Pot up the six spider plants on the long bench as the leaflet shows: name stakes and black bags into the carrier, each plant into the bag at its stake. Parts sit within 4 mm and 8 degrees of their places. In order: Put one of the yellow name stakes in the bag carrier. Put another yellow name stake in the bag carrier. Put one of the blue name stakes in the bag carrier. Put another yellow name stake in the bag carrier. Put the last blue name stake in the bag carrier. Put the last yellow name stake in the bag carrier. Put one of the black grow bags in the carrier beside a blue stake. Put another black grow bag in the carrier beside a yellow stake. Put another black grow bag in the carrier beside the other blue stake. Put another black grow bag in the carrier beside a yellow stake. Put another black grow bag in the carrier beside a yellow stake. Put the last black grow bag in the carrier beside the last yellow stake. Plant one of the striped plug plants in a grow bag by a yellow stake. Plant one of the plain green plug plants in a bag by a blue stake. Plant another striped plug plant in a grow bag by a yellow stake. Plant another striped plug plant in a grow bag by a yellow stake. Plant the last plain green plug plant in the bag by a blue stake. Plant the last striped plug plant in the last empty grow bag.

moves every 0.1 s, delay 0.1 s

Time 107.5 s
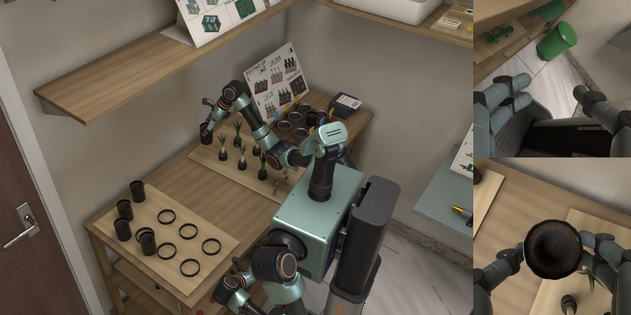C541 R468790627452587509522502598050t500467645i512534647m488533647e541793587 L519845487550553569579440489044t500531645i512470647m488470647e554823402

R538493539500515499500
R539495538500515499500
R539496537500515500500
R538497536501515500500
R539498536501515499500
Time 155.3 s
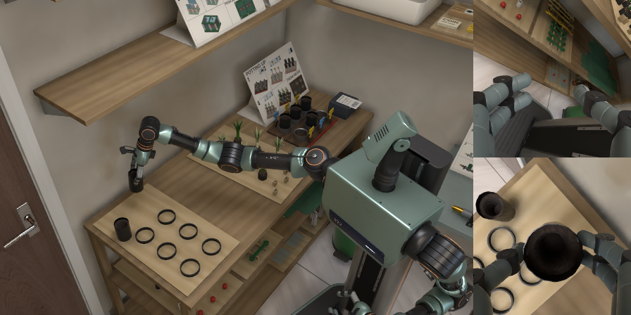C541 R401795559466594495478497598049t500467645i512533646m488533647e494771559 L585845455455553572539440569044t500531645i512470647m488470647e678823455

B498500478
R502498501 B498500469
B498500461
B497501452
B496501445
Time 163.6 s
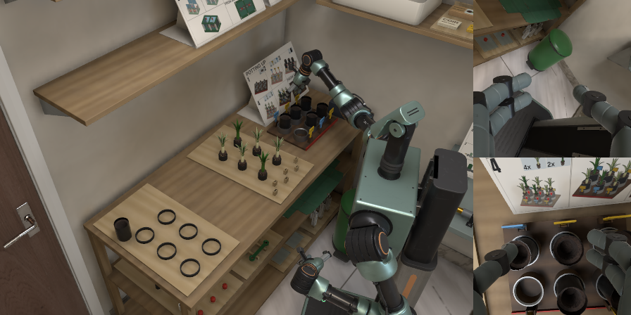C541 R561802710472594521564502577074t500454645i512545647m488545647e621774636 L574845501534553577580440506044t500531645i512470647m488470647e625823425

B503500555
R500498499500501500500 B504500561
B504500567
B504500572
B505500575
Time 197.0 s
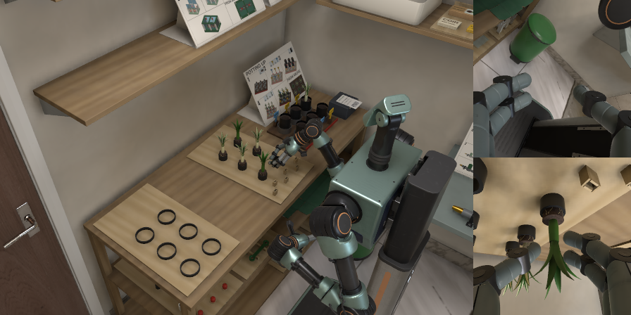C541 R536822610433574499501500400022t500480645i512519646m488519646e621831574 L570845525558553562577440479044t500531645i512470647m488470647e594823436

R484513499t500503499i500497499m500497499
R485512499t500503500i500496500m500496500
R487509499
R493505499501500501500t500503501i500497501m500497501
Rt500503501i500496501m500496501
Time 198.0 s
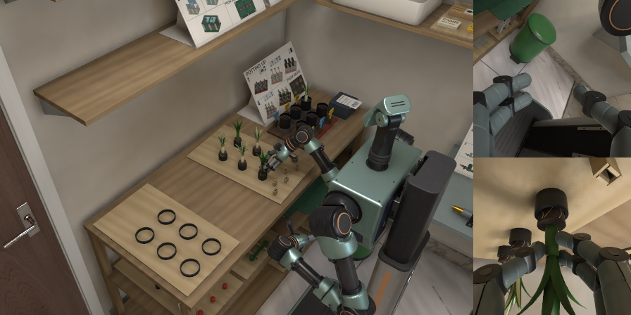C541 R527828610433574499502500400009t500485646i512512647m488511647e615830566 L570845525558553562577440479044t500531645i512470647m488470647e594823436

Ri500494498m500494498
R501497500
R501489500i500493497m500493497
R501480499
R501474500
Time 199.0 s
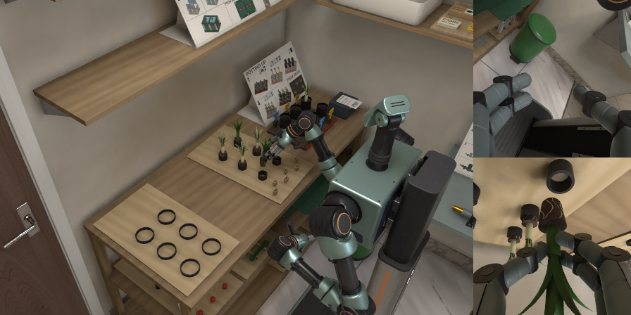C541 R529812615433574499502500400006t500488645i512512646m488511646e610826577 L569845525558553562577440479044t500531645i512470647m488470647e594823436

R515490548500500499500
R516493551500500499500
R517493551501500499500m500495498
R517492551501500499500
R517492550500501499500
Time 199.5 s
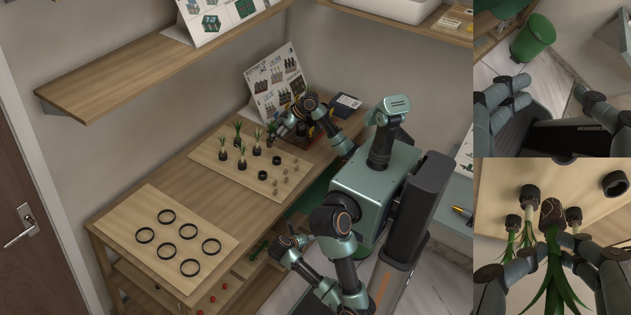C541 R537808642435576500502501400006t500488645i512512646m488511646e625817608 L570845525558553562577440479044t500531645i512470647m488470647e594823436

R518491551500502499500
R519491551
R519491549500502500500
R520491548
R522492549500502500500
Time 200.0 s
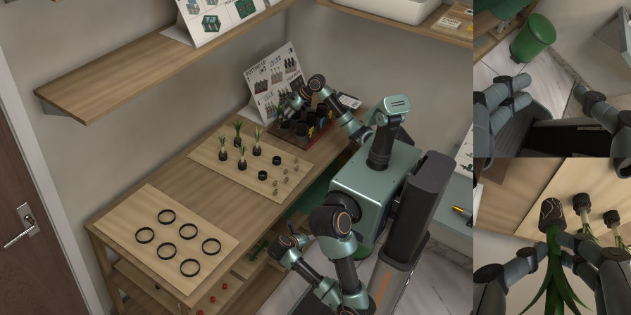C541 R547804671436577500499500400006t500488645i512512646m488511646e634803624 L570845525558553562577440479044t500531645i512470647m488470647e594823436

R522497545
R521500542501502499500
R517503532
R512503521
R506501509
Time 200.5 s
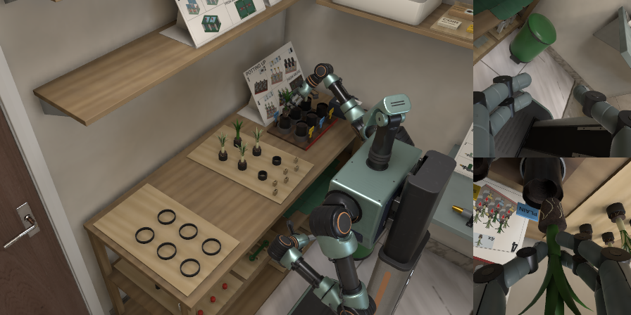C541 R558804693437577502497499400006t500488645i512512646m488511646e636792632 L570845525558553562577440479044t500531645i512470647m488470647e594823436

hold
R500499499
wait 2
R500498498
hold
R499501498500501499500
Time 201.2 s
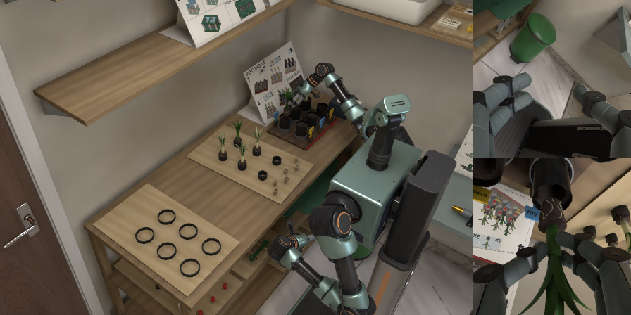C541 R559804695437578502497500400006t500488645i512512646m488511646e636791632 L570845525558553562577440479044t500531645i512470647m488470647e594823436

R497506498499501497500
R497511498499500497500
R498514498
R500518498
R501518499
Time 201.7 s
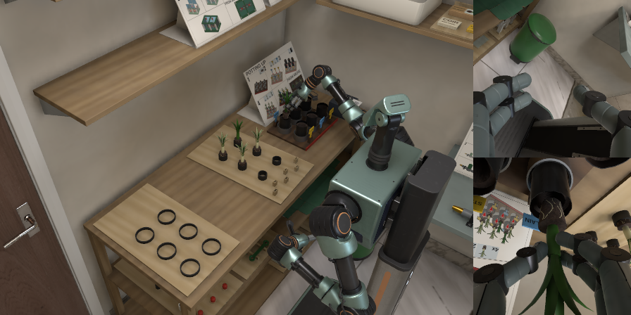C541 R558809694439580502496499400006t500488645i512512646m488511646e634792631 L570845525558553562577440479044t500531645i512470647m488470647e594823436

R501517499
R500515499
R500511498t500504499i500496499m500498500
R500503499500500500500t500499500i500499500m500499500
R501499499t500499500i500502500m500501500
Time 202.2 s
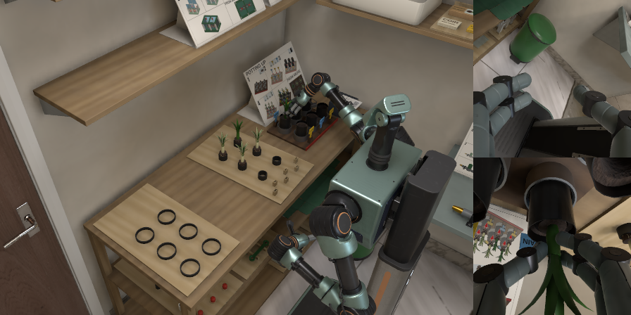C541 R558819694439580502496499400007t500488645i512512646m488511646e635795629 L570845525558553562577440479044t500531645i512470647m488470647e594823436

Rt500497500i500503500m500503500
Rt500497500i500504500m500504500
Rt500494500i500506500m500507500
hold
Rt500496500
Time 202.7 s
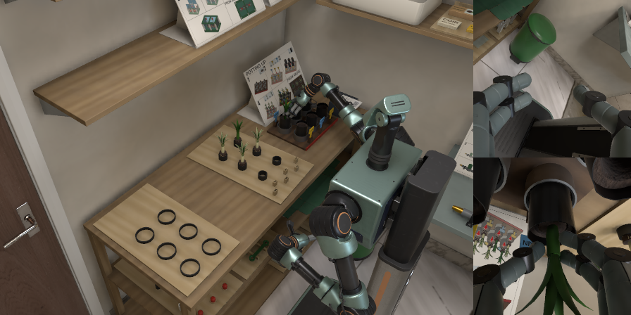C541 R558819694439580502496499400016t500483646i512516647m488516647e635795629 L570845525558553562577440479044t500531645i512470647m488470647e594823436

Rm500502500
Ri500501500
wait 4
R500498498
hold
hold
hold
R508492498
R518485498
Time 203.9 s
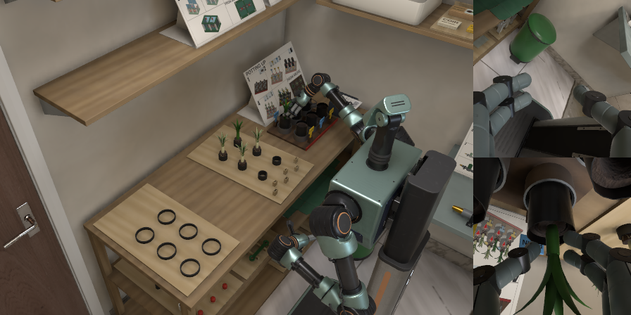C541 R558819694439580502496499400024t500479646i512520647m488520647e635795629 L570845525558553562577440479044t500531645i512470647m488470647e594823436

R527479498
R531476498
R525480495
R516486491500501499500
R505493485499503498500
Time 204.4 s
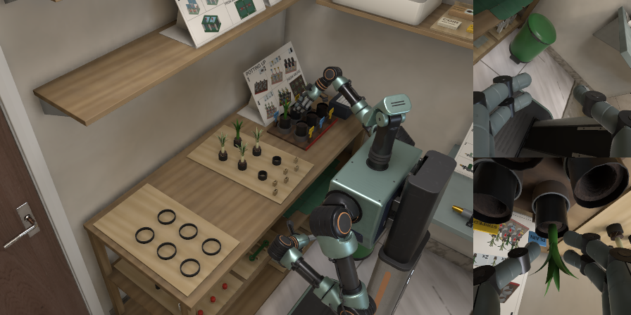C541 R571809693439580502496499400024t500479646i512520647m488520647e649792631 L570845525558553562577440479044t500531645i512470647m488470647e594823436

R496499479499505498500
R485506471500507497500
R476512463500510495500
R470514459500512495500
R468514458500513496500
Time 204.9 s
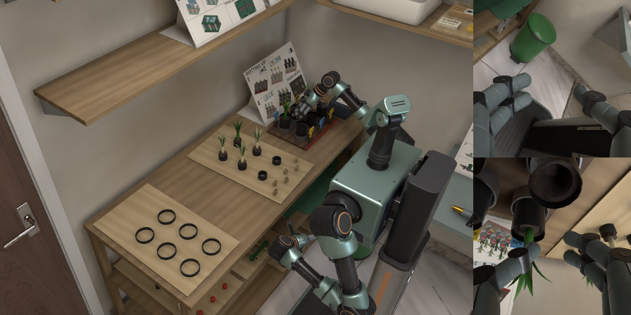C541 R566811680445583509484499401024t500479646i512520647m488520647e652797628 L570845525558553562577440479044t500531645i512470647m488470647e594823436

R466514456500514498500
R466512458500514500500
R466512457500513501500
R466510458501513501500
R466505464501512501500
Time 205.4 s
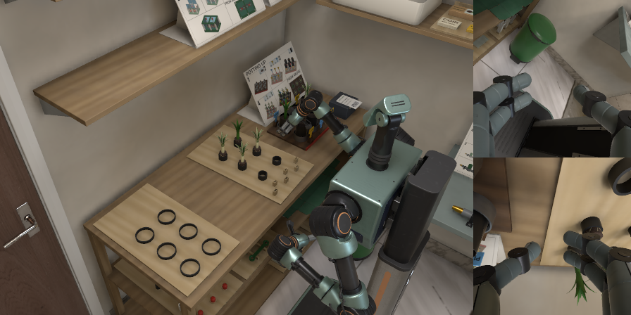C541 R548819658451584522459500409024t500479646i512520647m488520647e630816610 L570845525558553562577440479044t500531645i512470647m488470647e594823436

R466502469500511501500
R471498480500509500500
R478496489500506499500
R490497496
R497498499
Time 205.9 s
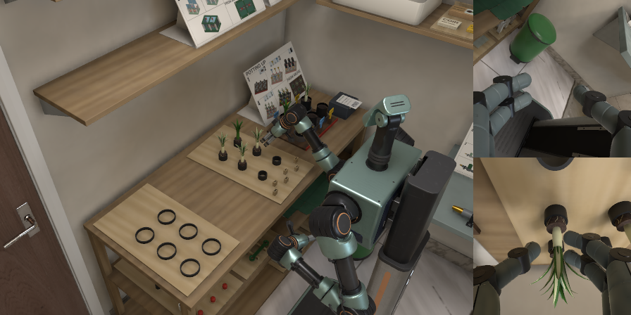C541 R531820644455584531443500418024t500479646i512520647m488520647e606821588 L569845525558553562577440479044t500531645i512470647m488470647e594823436

hold
hold
R501499500
hold
R502500501
hold
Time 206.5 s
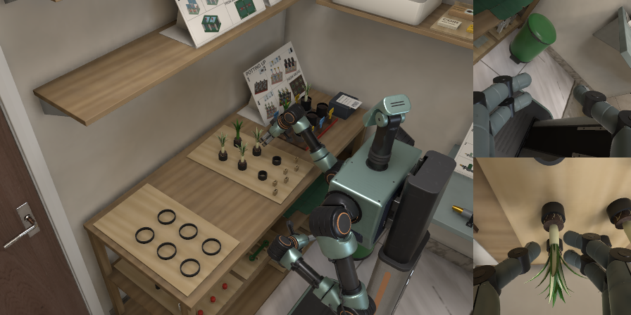C541 R530820644456584531443500418024t500479646i512520647m488520647e605820588 L570845525558553562577440479044t500531645i512470647m488470647e594823436

R501499501
hold
hold
hold
R495504500500500501500t500503499i500498499m500498499
R490510502t500506498i500495498m500495498
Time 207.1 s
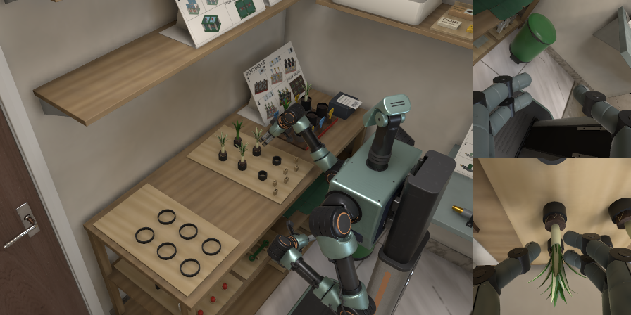C541 R530820645456584531443500418024t500479646i512520647m488520647e605820588 L570845525558553562577440479044t500531645i512470647m488470647e594823436

R487513506t500502500i500499500m500498500
R486512508t500503499i500498499m500497499
R488511508t500503501i500497501m500497501
R490509507i500497501
R495505504t500503501i500497501m500497501
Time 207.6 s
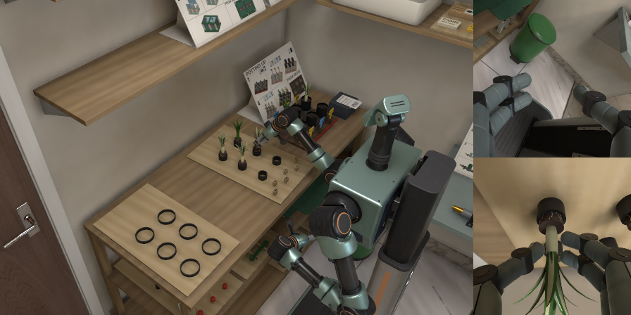C541 R523827648455584531443499418015t500484645i512516646m488516646e603819588 L570845525558553562577440479044t500531645i512470647m488470647e594823436

R499501501t500504500i500496500m500495500
Rt500505500i500495500m500495500
Rt500499500i500495500m500499500
Rt500502499i500499499m500498499
Rt500506497i500498498m500496498
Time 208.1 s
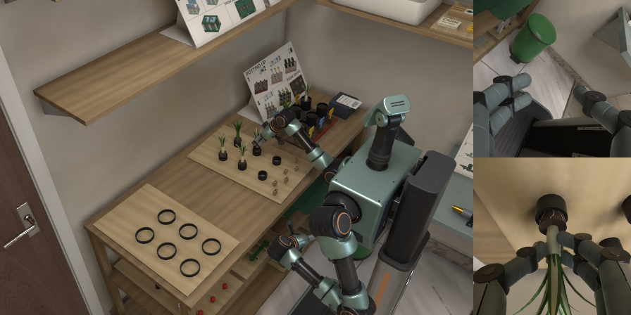C541 R522828649455584531443499418008t500487646i512512647m488512647e602819589 L570845525558553562577440479044t500531645i512470647m488470647e594823436

Rt500510497i500496498m500494498
Rt500508497
Ri500495498m500494498
Ri500494498m500493497
R500499499t500507497
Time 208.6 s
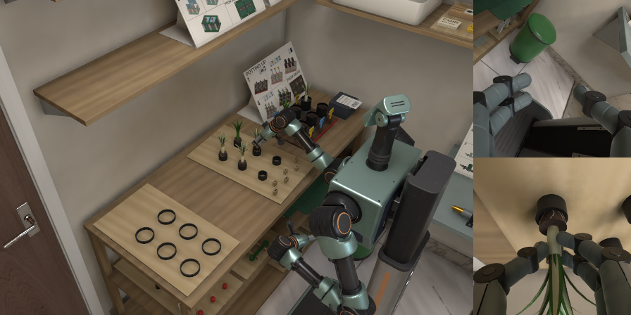C541 R522828649455584531443499418006t500488645i512512646m488512647e603819589 L570845525558553562577440479044t500531645i512470647m488470647e594823436

hold
hold
R500490499
R500480499t500508496
R501473499
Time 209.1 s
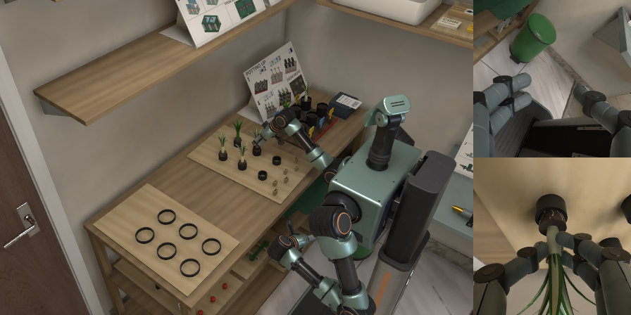C541 R522827649455584531443499418006t500488645i512512646m488511647e602818589 L570845525558553562577440479044t500531645i512470647m488470647e594823436

R503472500
R507472503
R513475507
R523476513500501499500
R532479518
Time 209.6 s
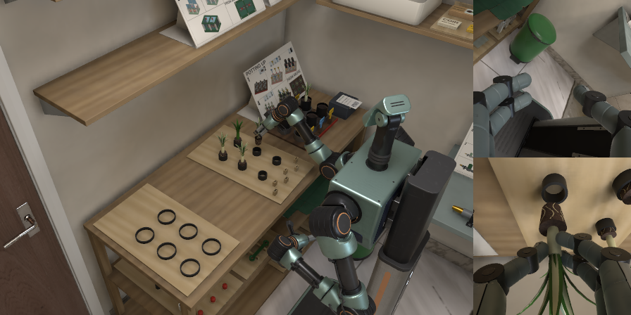C541 R525813651455584531443500418006t500489645i512512646m488511646e600814595 L570845525558553562577440479044t500531645i512470647m488470647e594823436

R539482523499500498500
R543486525499500498500
R543487526499501498500
R544487527
R543487527499502499500
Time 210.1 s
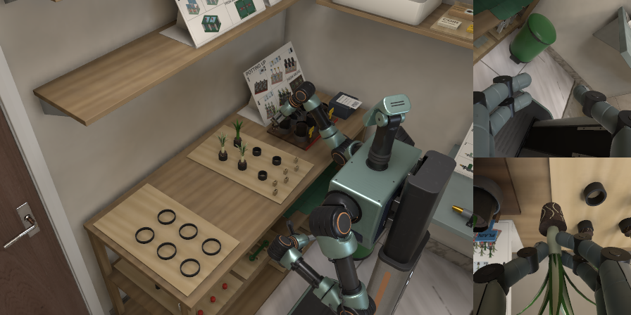C541 R545804663458586531441501419006t500489645i512512646m488511646e616810613 L570845525558553562577440479044t500531645i512470647m488470647e594823436

R542489528499503499500
R539489531500503499500
R537490535500503500500
R532492537500503500500
R526495538500504500500
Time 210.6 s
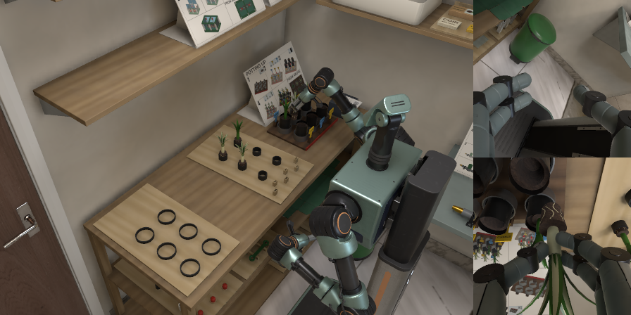C541 R568798681461586532438501422006t500489645i512512646m488511646e642798628 L570845525558553562577440479044t500531645i512470647m488470647e594823436

R517499540501504501500
R508504540501503501500
R500509539501503500500
R494512537
R493511528501501500500
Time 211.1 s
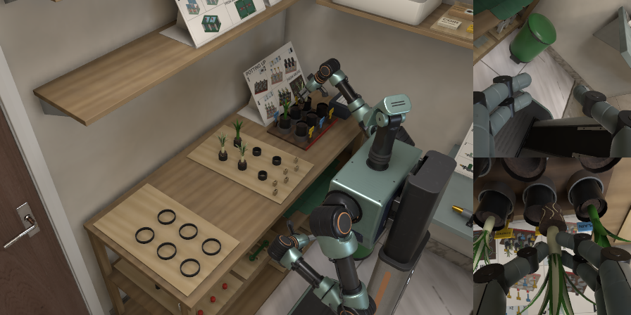C541 R576800703462586534433500426006t500489645i512512646m488511646e642791632 L570845525558553562577440479044t500531645i512470647m488470647e594823436

R494508518
R496503508501501499500
hold
hold
hold
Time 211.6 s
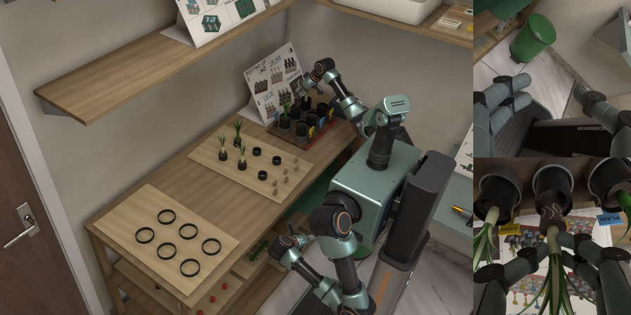C541 R573804713463586534432500427006t500489645i512512646m488511646e634789633 L570845525558553562577440479044t500531645i512470647m488470647e594823436

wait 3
R500498498
hold
hold
R499502499499498502500
R498506500498497503500
R499512500499498502500
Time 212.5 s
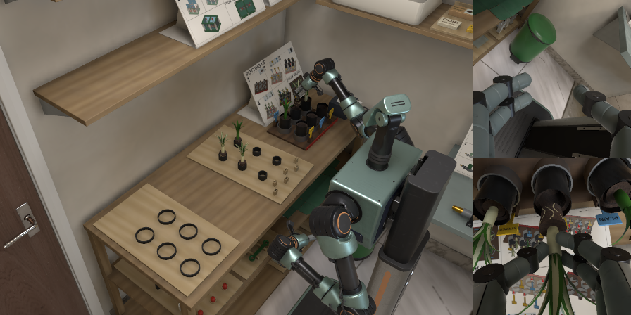C541 R573805712462586534433499426006t500489645i512512646m488511646e634789633 L570845525558553562577440479044t500531645i512470647m488470647e594823436

R499517499500499501500
R500520499
R500519499
R500517498
R500514498t500505498i500495498m500495498
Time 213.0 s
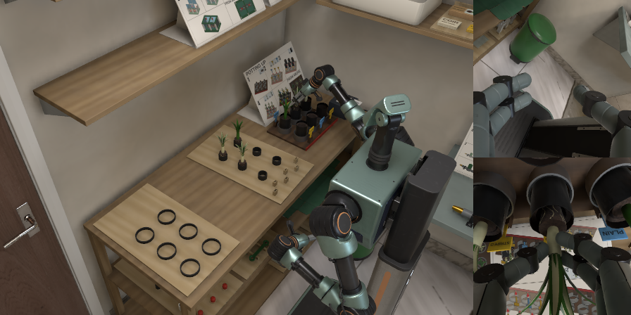C541 R572815713460586532434497425006t500489645i512512646m488511646e636792631 L570845525558553562577440479044t500531645i512470647m488470647e594823436

R501508499t500502499i500498499m500498499
Rt500499500i500501500m500501500
Rt500498500i500502500m500502500
Rt500497500i500504500m500503500
Rt500496500i500505500m500504500
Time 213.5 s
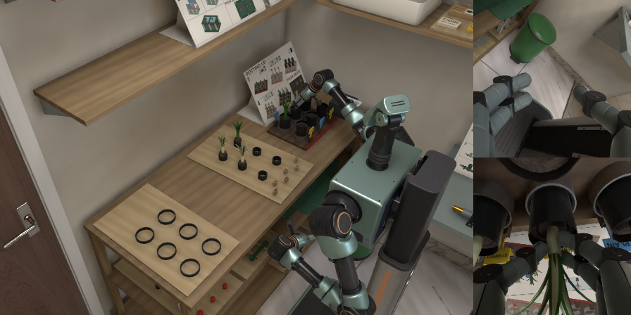C541 R573819713460586532434497425009t500487645i512513646m488513647e637794630 L570845525558553562577440479044t500531645i512470647m488470647e594823436

Rt500494500i500506500m500507500
Rt500495500m500505500
hold
Rt500498500
hold
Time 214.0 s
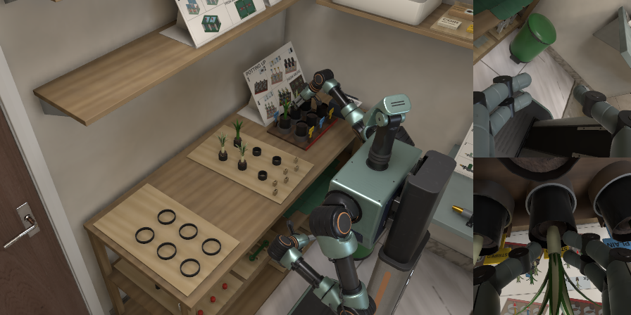C541 R573819713460586532434497425023t500479645i512520646m488520647e637794631 L570845525558553562577440479044t500531645i512470647m488470647e594823436

hold
R506492494
R513486488
R520481483
R522477480
R517480479499499500500
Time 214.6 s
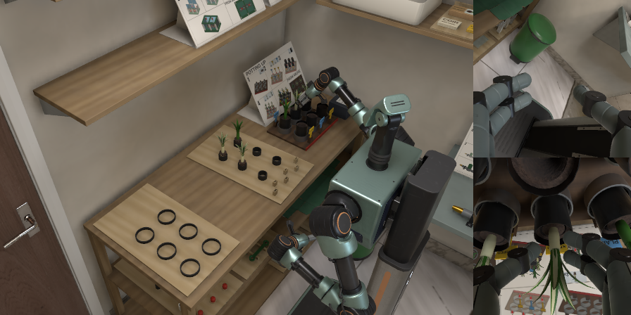C541 R579813708460586532434498425024t500479645i512520646m488520647e645794631 L570845525558553562577440479044t500531645i512470647m488470647e594823436

R510486480499498500500
R501491478500496500500
R491496474500493500500
R481501468499490499500
R472504465499487499500
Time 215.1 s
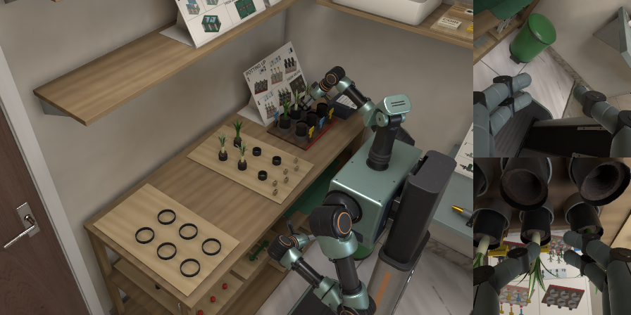C541 R580808695458586529440497420024t500479645i512520646m488520647e657792630 L570845525558553562577440479044t500531645i512470647m488470647e594823436

R467507463499485500500
R465508462500485500500
R465509463500484500500
R464508463500482500500
R463508463500482500500
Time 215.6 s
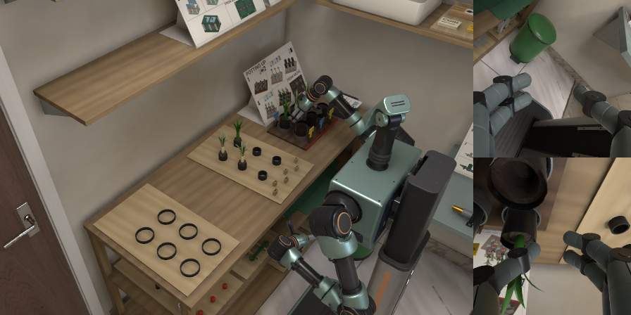C541 R561813675452586515466497406024t500479645i512520646m488520647e645802625 L570845525558553562577440479044t500531645i512470647m488470647e594823436

R464508463500483501500
R465507463500483501500
R465507462500483502500
R465506463501484502500
R465506464501485502500
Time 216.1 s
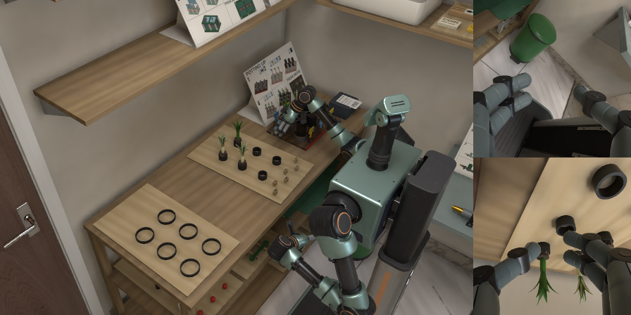C541 R540818655448585499498497400024t500479645i512520646m488520647e625811615 L570845525558553562577440479044t500531645i512470647m488470647e594823436

R464505464501485501500
R464504463501486501500
R465501465501487502500
R469500469500488501500
R476499476500491501500
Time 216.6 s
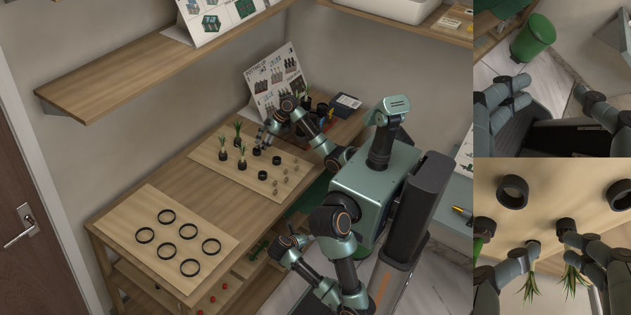C541 R520820635448584486525499403024t500479645i512520646m488520647e605813602 L570845525558553562577440479044t500531645i512470647m488470647e594823436

R484498484501495501500
R492498492
R498498497500499500500
hold
hold
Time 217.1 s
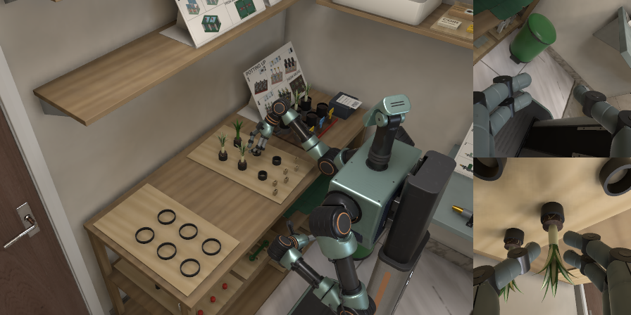C541 R514820629449584482533500405024t500479645i512520646m488520647e598811597 L570845525558553562577440479044t500531645i512470647m488470647e594823436

hold
hold
R502500500
R502500501
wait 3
R494503496t500501500i500499500m500499500
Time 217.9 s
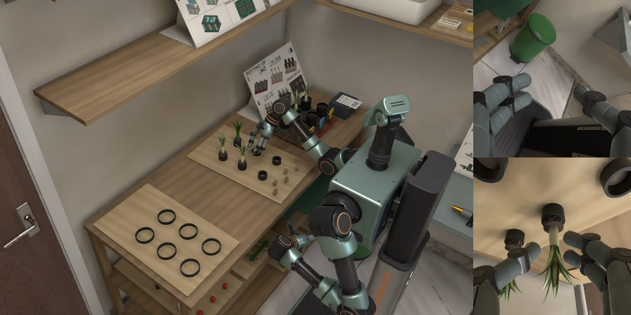C541 R514820629449584482533500405024t500479645i512520646m488520647e598811597 L570845525558553562577440479044t500531645i512470647m488470647e594823436

R488508494t500504499i500497499m500496499
R485512493t500501500i500499500m500499500
R485513493t500503499i500497499m500497499
R486512494t500503501i500497501m500496501
R488510495i500497501
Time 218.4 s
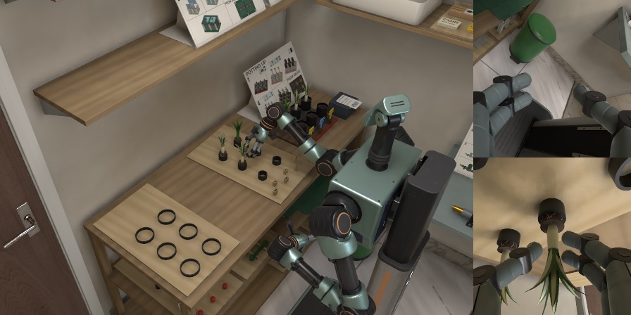C541 R508825627449584482533500405019t500481645i512518646m488517646e595811594 L570845525558553562577440479044t500531645i512470647m488470647e594823436

R494505497t500503501i500497501m500496501
Rt500505500i500495500m500494500
R501499499t500505500i500494500m500494500
Rt500505500i500494500m500493500
Rt500502499i500499499m500497499
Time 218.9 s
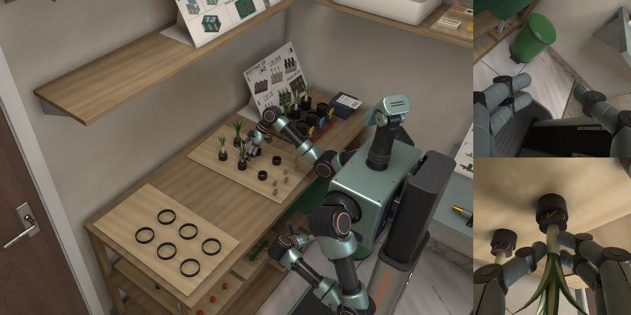C541 R505828626449584482533500405009t500486646i512513647m488511647e593810592 L570845525558553562577440479044t500531645i512470647m488470647e594823436

Rt500506497i500497498m500496497
Rt500509495i500495497m500494496
Rt500510496i500494498
R501497499
R501489499i500494498
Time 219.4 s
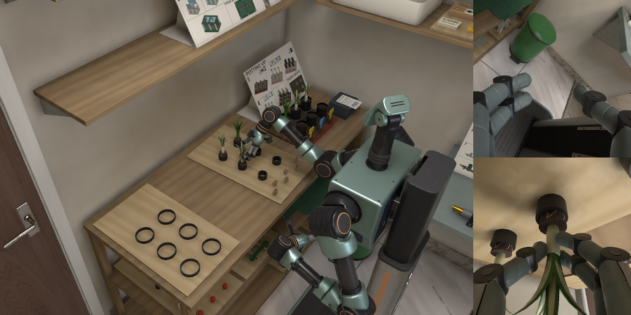C541 R504828626449584482532500405006t500487645i512512646m488510647e593810592 L570845525558553562577440479044t500531645i512470647m488470647e594823436

R501480499
R501474500
R502470501
R507473506
R514477511
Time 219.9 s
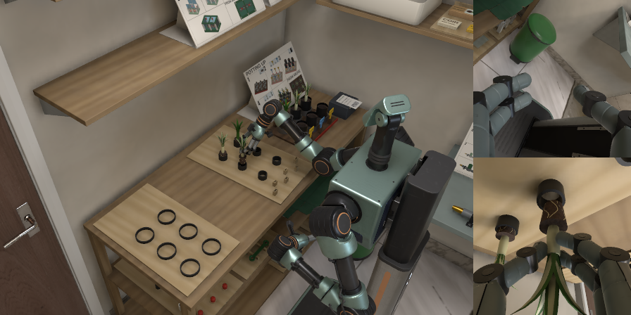C541 R505818626449584482532500405006t500488645i512512647m488510647e591807594 L570845525558553562577440479044t500531645i512470647m488470647e594823436

R524482518
R533485526
R538490531
R542493534500499499500
R544494534
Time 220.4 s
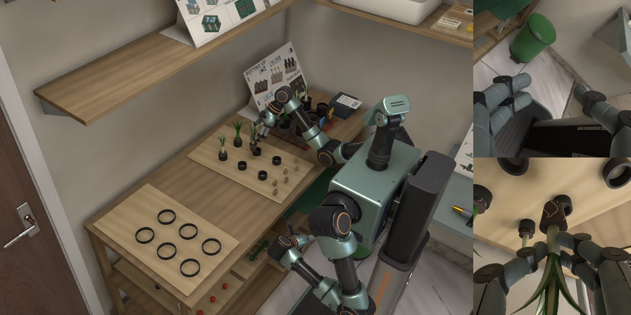C541 R519809637449584482532500405006t500488645i512512647m488510647e599805606 L570845525558553562577440479044t500531645i512470647m488470647e594823436

R544493534500500499500
R543493533500501499500
R543493532500502499500
R544492532
R543491531500501499500
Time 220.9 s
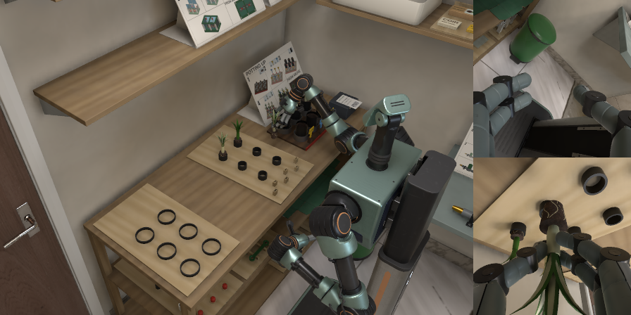C541 R543806656450585483531499405006t500488645i512512647m488510647e620802622 L570845525558553562577440479044t500531645i512470647m488470647e594823436

R545491531501502499500
R545493530501502499500
R544496529501502499500
R539500525
R531502519500501499500
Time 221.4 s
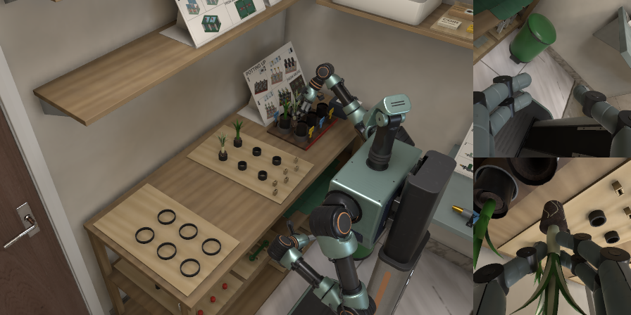C541 R567803673451586485528500404006t500488645i512512647m488510647e641793631 L570845525558553562577440479044t500531645i512470647m488470647e594823436

R520504512500501499500
R510502506
hold
hold
hold
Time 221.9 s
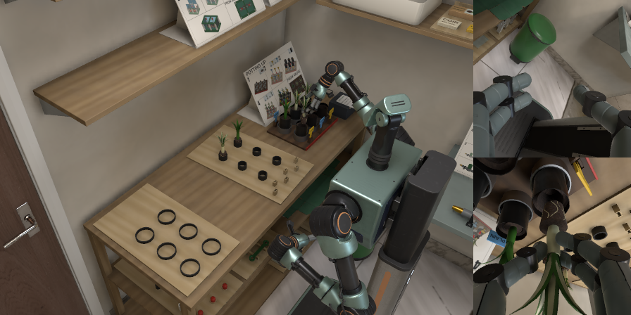C541 R577804680451586486527500404006t500488645i512512647m488510647e649790632 L570845525558553562577440479044t500531645i512470647m488470647e594823436

hold
hold
R500498497
hold
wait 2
R499502499502500503500
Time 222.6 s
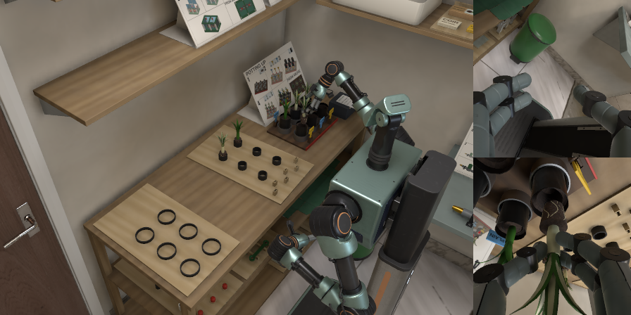C541 R577804680451586486527500404006t500488645i512512647m488510647e649790632 L570845525558553562577440479044t500531645i512470647m488470647e594823436

R499506499503500505500
R500512499
R500517499501500502500
R499520499
R500520499
